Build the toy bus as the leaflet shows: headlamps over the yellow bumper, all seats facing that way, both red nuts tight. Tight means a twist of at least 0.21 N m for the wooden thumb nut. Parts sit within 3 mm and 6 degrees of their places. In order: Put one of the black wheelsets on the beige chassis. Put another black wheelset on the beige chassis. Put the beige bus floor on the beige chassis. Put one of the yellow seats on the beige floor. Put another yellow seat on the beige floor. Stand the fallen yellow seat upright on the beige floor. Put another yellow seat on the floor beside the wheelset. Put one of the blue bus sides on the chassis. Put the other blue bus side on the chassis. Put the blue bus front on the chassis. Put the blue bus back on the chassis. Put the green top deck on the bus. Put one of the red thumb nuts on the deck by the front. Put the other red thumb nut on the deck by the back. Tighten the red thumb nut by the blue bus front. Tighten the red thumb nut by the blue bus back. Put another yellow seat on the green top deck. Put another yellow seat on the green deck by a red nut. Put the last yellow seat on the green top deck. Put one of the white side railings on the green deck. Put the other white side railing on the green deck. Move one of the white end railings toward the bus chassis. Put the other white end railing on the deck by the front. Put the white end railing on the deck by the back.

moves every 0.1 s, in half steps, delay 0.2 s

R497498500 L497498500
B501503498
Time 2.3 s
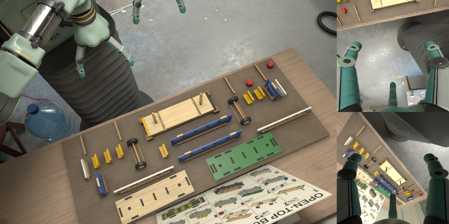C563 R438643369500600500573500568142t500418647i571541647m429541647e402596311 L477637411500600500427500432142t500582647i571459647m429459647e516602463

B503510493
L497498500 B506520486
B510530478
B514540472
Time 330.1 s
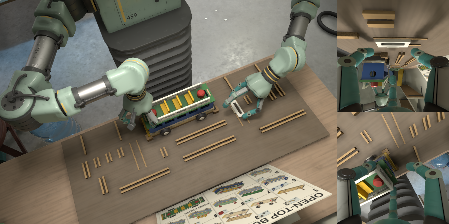C563 R457694343491600497421495561081t500448646i537522647m457527647e396630323 L540712360436572472568535435092t500553647i547473647m453473647e596650442

L499508502
hold
L497500500
Li500501500
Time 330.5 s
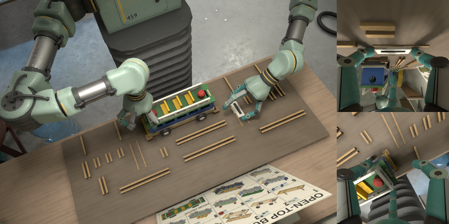C563 R457694343491600497421495561098t500443646i549528647m451529647e396630323 L540715360436571471568535435091t500553647i547472646m453473647e595652442

Lt500501499
hold
hold
L497502500t500501500
L497504500
hold
Li501502501
Lt500502501
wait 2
R497484500 Lt500496500i497504500m504502500
R494468501 L496502502
R484442495 Lt500496500m504502500
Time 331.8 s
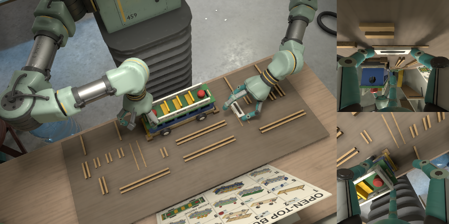C563 R457693343491600497421495561098t500443646i549528647m451529647e396630323 L540715360436571471568534435091t500553647i546472647m453473647e595652442

R469422491 Lt500495500i496504500m504502500
R449412481 Lt500498500i498502500m502501500
R434412478 Lt500494499i493506499m507504499
R428422473 Lt500490499i488509498m512507498
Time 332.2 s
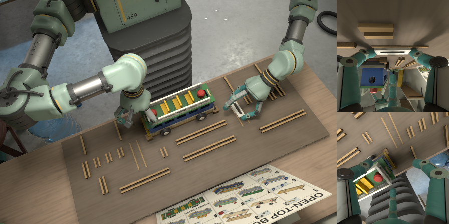C563 R456687343491600497421495561098t500443646i549528647m451529647e394625323 L540716360436571471568534435082t500549647i542474647m458476647e595652442

R431432475 Lt500489498i486510497m513508497
R444448481 Lt500486498i485512497m512507498
R461462488 Lt500489498i490511498m504502499
R478478493 L499496502t500494499i495508499m497498501
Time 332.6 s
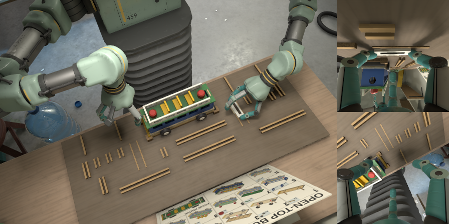C563 R446674339492600497421495561098t500443646i549528647m451529647e382616326 L540716360436571471568534435071t500547646i539474646m468482645e595652442

L500494500t500500501i499505500m493496502e500492490
L500490500t500501501i501504500m493496502
L500486500t500501501i501503500m494497501
L499480502t500501500i501501500m496498500
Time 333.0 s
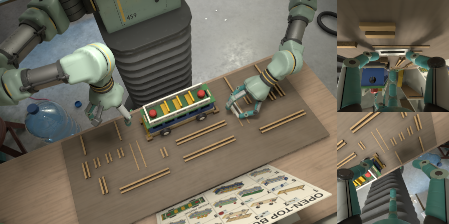C563 R441670337491600497421495561098t500443646i549528647m451529647e376613329 L540715360436571471568535435064t500541646i535477646m468482646e595651442

L498474503t500501500i502500500m497498500
L498470503m498498500
L499470502t500501500
L497472500t500502500i503499500m497498500
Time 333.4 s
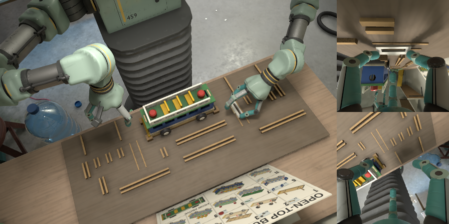C563 R441670337491600497421495561098t500443646i549528647m451529647e376613329 L540713360436571471568535435068t500543646i536478646m464479646e596650442

L497474500
L497480500
R499498502
hold
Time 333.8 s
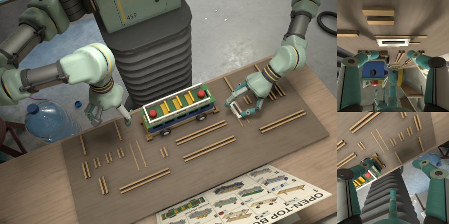C563 R441670337491600497421495561098t500443646i549528647m451529647e377613329 L540709360436571471568535435073t500545646i539478646m462477646e596648442

hold
hold
L499496502504500495500t500506500i505497500m495498500
L497496500504500491500
L493496500509500482500
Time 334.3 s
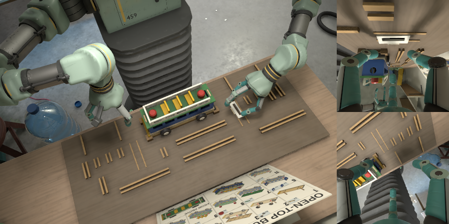C563 R441670337491600497421495561098t500443646i549528647m451529647e377613329 L540708360436571471568535435075t500545646i540477646m461477646e596647443

L491496498513500472500
L488494496517500465500
L488494496517500460500
L489494494519500459500
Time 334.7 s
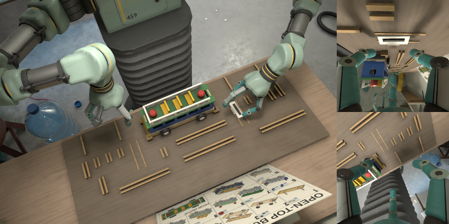C563 R441670337491600497421495561098t500443646i549528647m451529647e377613329 L540708360443578475571531437085t500551646i544475646m456475646e596645440

L489494494519498459500
L489494494519498459500
L491494496519498459500
L490494497516500462500
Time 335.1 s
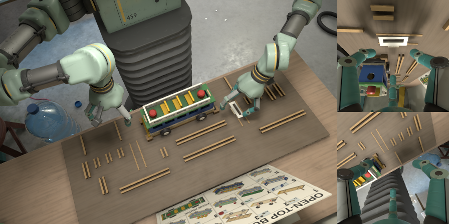C563 R441670337491600497421495561098t500443646i549528647m451529647e377613329 L539708359461591484577522439085t500551646i544475646m456475646e595640431

L492494497514500468500
L494494498511500476500
L496496499508500483500
hold
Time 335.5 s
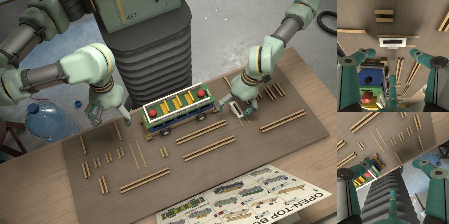C563 R441670337491600497421495561098t500443646i549528647m451529647e377613329 L538708358480598492580511441085t500551646i544475646m456475646e592635419

hold
hold
hold
L499514504
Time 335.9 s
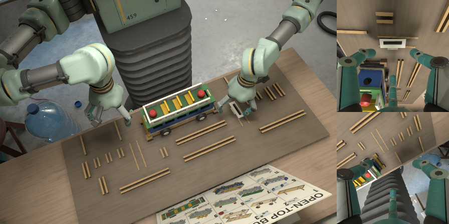C563 R441670337491600497421495561098t500443646i549528647m451529647e377613329 L538708358486599494581508442085t500551646i544475646m456475646e590633415

L499530504501500498500
L499542504
L499542504
L499536504
L499530504
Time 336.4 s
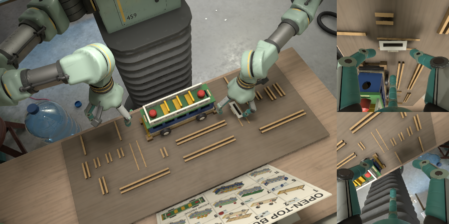C563 R441670337491600497421495561098t500443646i549528647m451529647e377613329 L538711358486599495581508442085t500551646i544475646m456475646e589635415

L499520504
L499514502
L499508502
hold
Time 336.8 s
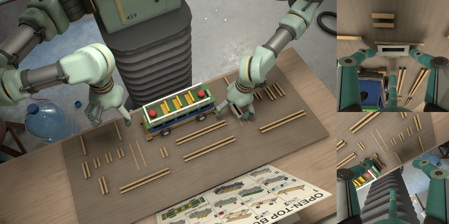C563 R441670337491600497421495561098t500443646i549528647m451529647e377613329 L538717359486599495581508442085t500551646i544475646m456475646e589638414

hold
hold
hold
L499500502
L500502500500498497500
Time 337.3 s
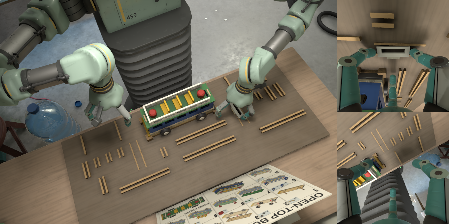C563 R441670337491600497421495561098t500443646i549528647m451529647e377613329 L538718359486599495581508442085t500551646i544475646m456475646e589639414

hold
hold
L499498502500500500500
hold
hold
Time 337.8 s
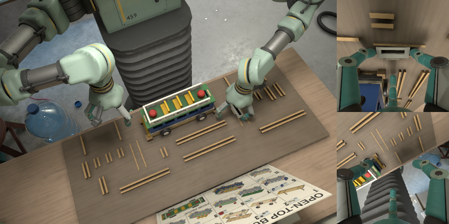C563 R441670337491600497421495561098t500443646i549528647m451529647e377613329 L538719358487599495581507442085t500551646i544475646m456475646e588639414

hold
Lt500496500i496502500m504502500
Lt500492501i494503501m506503501
Lt500495500i494503500m506503500
Lt500492499i488507499m511506499
Lt500487497i482512496m516509496
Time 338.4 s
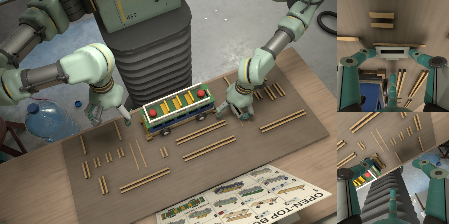C563 R441670337491600497421495561098t500443646i549528647m451529647e377613329 L538718358487599495581508442079t500547647i542475646m460477647e588640414

Lt500490498i486510498m510506498
Lt500496499i496507499m499499500
L497500500t500494500i493507499m499499501
L497494500t500493500i492507499m500500501
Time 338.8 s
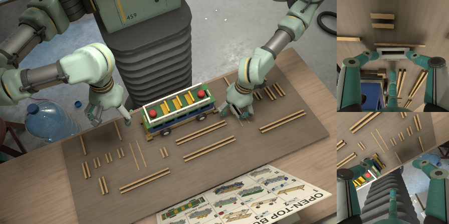C563 R441670337491600497421495561098t500443646i549528647m451529647e377613329 L538718359487599495581507442061t500542646i535477646m472484644e588639414

L500488500t500492500i491508499m504502500
L499482502t500491499i489509498m504503499
L499478502t500490498i489510497m504503498
L498474503m503502499e501482498
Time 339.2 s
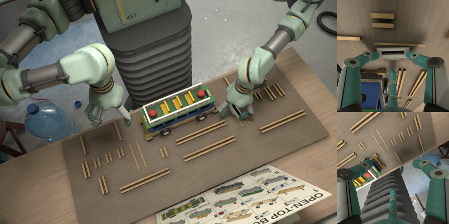C563 R441670337491600497421495561098t500443646i549528647m451529647e377613329 L538717358487599495581507442060t500542647i534476646m473484645e588639414

L498472503t500493498i494509498m499499500e499478494
L499470502t500495499i497508499m495497502e501482498
L499478502t500497499i499507499m493496502e500490497
Lt500498500i500506500m494496502e498496496
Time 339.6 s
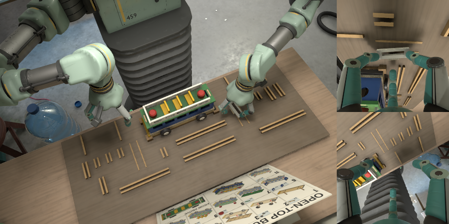C563 R441670337491600497421495561098t500443646i549528647m451529647e377613329 L538714358487599495581507442058t500541646i532475646m475486644e589636414

Lt500497500m497498501
Lt500493499i494507498m502501499
L499496502t500490498i489509497m508505498
Lt500490498
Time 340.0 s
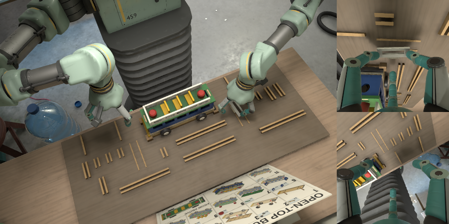C563 R441670337491600497421495561098t500443646i549528647m451529647e377613329 L538712358487599495581508442064t500542647i535477647m469482646e589635414

Lm504503499
Lt500493499i493509498m499499500
L504496505t500496499i498507499m494497501
L513496510t500497500i499506500m493496502
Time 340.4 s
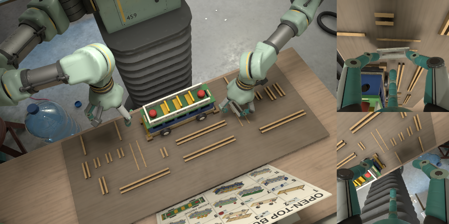C563 R441670337491600497421495561098t500443646i549528647m451529647e377613329 L538712358487599495581508442057t500542646i532476646m476486644e589635414

L531492519498502503500t500498500i500505500m493496502
L555488529496502505500t500496499i498505499m498498500
L583484543495504506500t500494499i495506498m502501499
L606480555494504508500t500492498i492507497m505503498
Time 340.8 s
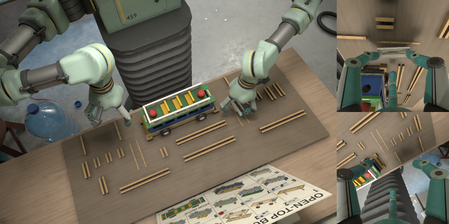C563 R441670337491600497421495561098t500443646i549528647m451529647e377613329 L540711360486599494581508442064t500542647i534477647m468482646e590635416

L620480563492506507500t500490498i489509497m507504498
L623482566492506507500
L614490561495506506500i492510498m503502500
L596500552495504506500t500493499i494509499m499499501
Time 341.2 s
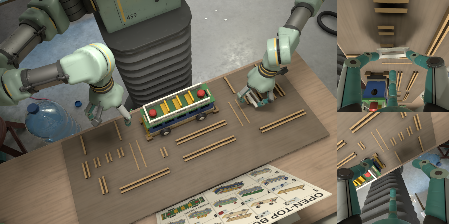C563 R441670337491600497421495561098t500443646i549528647m451529647e377613329 L556709367482598492579509439059t500542646i532476646m474485644e596633431

L569510537t500495499i497508499m496498501
L540518523498502503500t500496499i499507499m494497501
L519516512t500497499i500506499m494496501
Lm495497501
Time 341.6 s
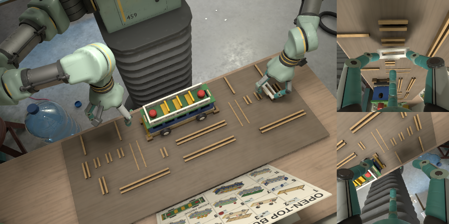C563 R441670337491600497421495561098t500443646i549528647m451529647e377613329 L571709375479597489577510437059t500542646i532476646m473484645e599633447

Lt500494499i495507499m501500500
Lt500490498i490509497m507504498
Lt500487498i485512496m512507497
Lt500487497
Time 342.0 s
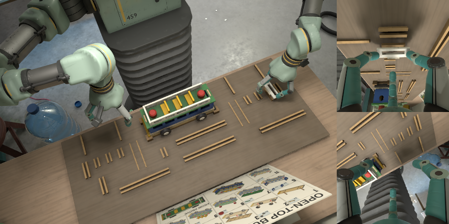C563 R441670337491600497421495561098t500443646i549528647m451529647e377613329 L573711376478597489577510437063t500542646i535477646m469482645e599633449

Lt500489498i488512497m504502499
L497498500t500492499i494511498m496498501
Lt500495499i498509499m492496502
L496498499t500496499i500508499m491495502
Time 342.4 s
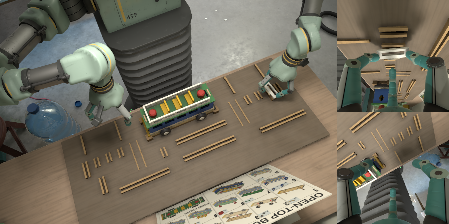C563 R441670337491600497421495561098t500443646i549528647m451529647e377613329 L573711376478597489577510437054t500541646i530475646m479488643e599633449

Lt500497500i501506500m492496502
Lt500498500i501505500m494497502
Lt500495499i496506499m500500501
Lt500491498i492508497m506503498
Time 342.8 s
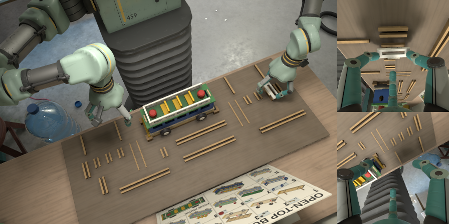C563 R441670337491600497421495561098t500443646i549528647m451529647e377613329 L573711376478597489577510437064t500542647i534477647m468482646e599634449

Lt500490498i490509497m508504498
Lt500491498i491509497m505503498
L497498500t500493499i494508498m501500500
L499502502t500495499i496507499m497498501
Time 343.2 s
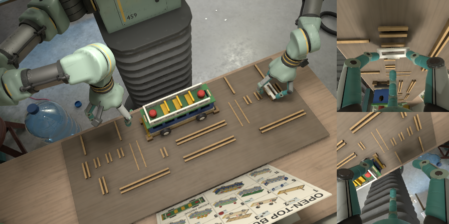C563 R441670337491600497421495561098t500443646i549528647m451529647e377613329 L573711376478597489577510437059t500542646i533476646m474485644e599634448

L499508502499500502500t500496499i498506499m495497501
L500514503t500497499i499506499m494497501
L500516503t500497500
L499514502t500494499i495507499m500501500e499502492
L499510502t500490499i490509498m506504499e500496493
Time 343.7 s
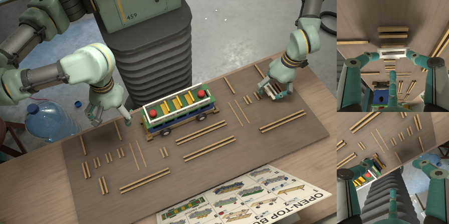C563 R441670337491600497421495561098t500443646i549528647m451529647e377613329 L573713376478597489577511437063t500542646i534477646m470483645e599635448

Lt500487497i486511496m511506497e499500492
Lm509504497
Lt500491498i491511497m502501499
Lt500494499i496510499m495497502
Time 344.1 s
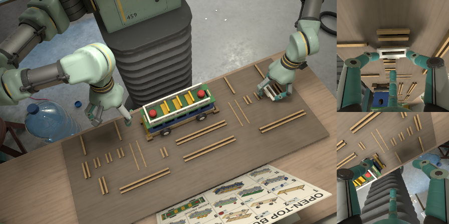C563 R441670337491600497421495561098t500443646i549528647m451529647e377613329 L573715376477597489577511437059t500541647i533476646m474485644e599634448

Lt500496499i498508499m492495503
Lt500497499i500507499m492495502
Lt500498500i501506500m493496502
Lt500498500m495498501
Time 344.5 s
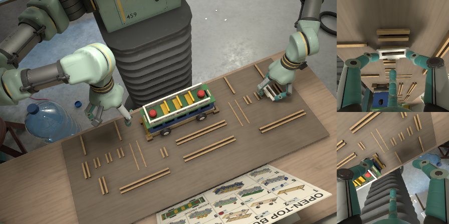C563 R441670337491600497421495561098t500443646i549528647m451529647e377613329 L573715376477597489577511437059t500541646i532475646m474485645e599635448

Lt500495499i496507499m501501499
Lt500491498i491509497m507504497
L498498503t500489498i489510497m510505497
Li488510497
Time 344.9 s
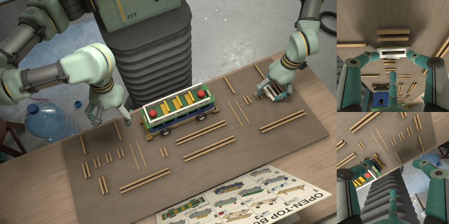C563 R441670337491600497421495561098t500443646i549528647m451529647e377613329 L573715376477597489577511437064t500542647i534477647m468482646e599635448

L498496503t500490498i490510497m503502500
Lt500493499i494509498m498499501
Lt500495499i498508499m494497502
Lt500496499i500507499m493496502
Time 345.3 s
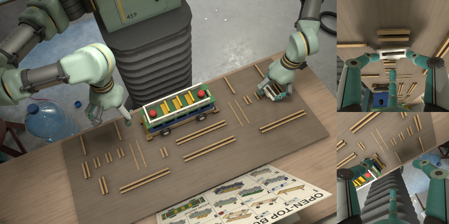C563 R441670337491600497421495561098t500443646i549528647m451529647e377613329 L573715376477597489577511437056t500542646i531475646m477486643e599635448

Lt500498500i500504500m493496502
Lt500504500i506501500m489494501
Lt500511500i512497500m484491501
Lt500513500i514495500m484491500
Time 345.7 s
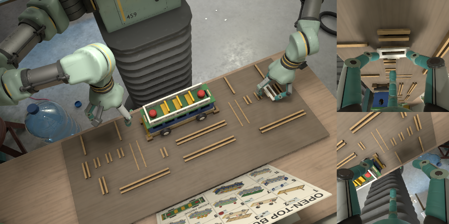C563 R441670337491600497421495561098t500443646i549528647m451529647e377613329 L573715376477597489577511437062t500542646i534476646m470483646e599635448

Lt500510500i511495500
hold
hold
hold
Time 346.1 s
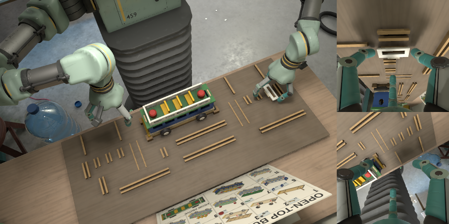C563 R441670337491600497421495561098t500443646i549528647m451529647e377613329 L573715376477597489577511437091t500554647i546473647m454473646e599634448

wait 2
L499498502498500503500
L499498502497500508500
L502498501492500517500
L502498501492498524500
L503498502489498532500
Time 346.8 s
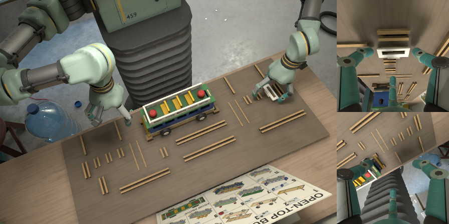C563 R441670337491600497421495561098t500443646i549528647m451529647e377613329 L573715376475596488577512437095t500556647i548472646m452472646e599635449

L503498502487498533500
L503498502486498535500
L504498501485498536500
L503498502485498536500
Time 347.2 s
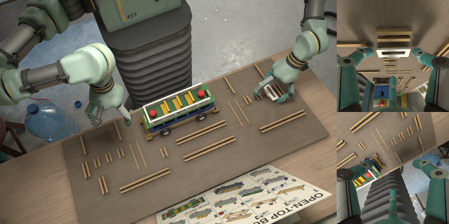C563 R441670337491600497421495561098t500443646i549528647m451529647e377613329 L573715376462591484575519437095t500556647i548472646m452472646e599637452

L503498502486498535500
L502498501487498530500
L502498501489498527500
L500498500492498521500
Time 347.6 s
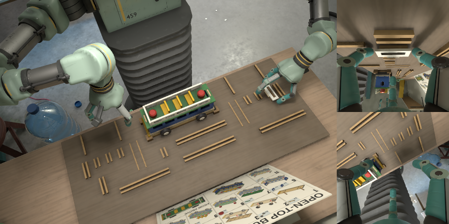C563 R441670337491600497421495561098t500443646i549528647m451529647e377613329 L573715376446581477571529436095t500556647i548472646m452472646e598640455

L500498500494498515500
hold
hold
hold
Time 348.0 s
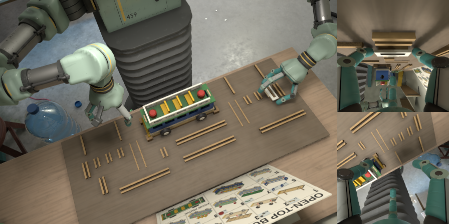C563 R441670337491600497421495561098t500443646i549528647m451529647e377613329 L574715376436571472567535435095t500556647i548472646m452472646e598643455

hold
Lt500495500i496502500m504503500
L499494502t500494500i491505500m505503500
Li496503500
Lt500496500i496503500m505502500
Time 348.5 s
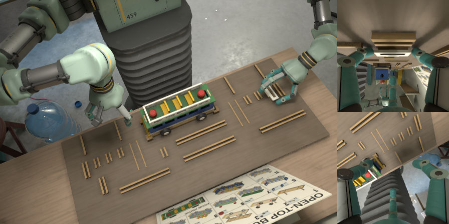C563 R441670337491600497421495561098t500443646i549528647m451529647e377613329 L574715375435571471567535435091t500553647i547473646m453473646e598643455

Lt500496500i497502500m505502500
L496496502t500499500i498502500m502501500
Lt500495499i492505499m506504499
Lt500491499i487508498m511507499
